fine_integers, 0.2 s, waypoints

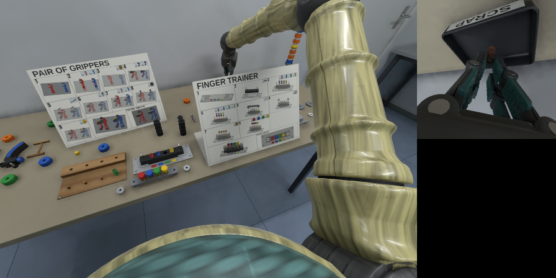R 1033 -436 74, 43 -26 -86, 52 85 1, 13. Base. Head -17 46. Camera 127 -24 512, 66 -20 -72, -29 -96 0
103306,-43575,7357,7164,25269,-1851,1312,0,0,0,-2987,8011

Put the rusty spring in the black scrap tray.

103362,-43528,6791,7160,25269,-1843,997,14,0,0,-2979,8011
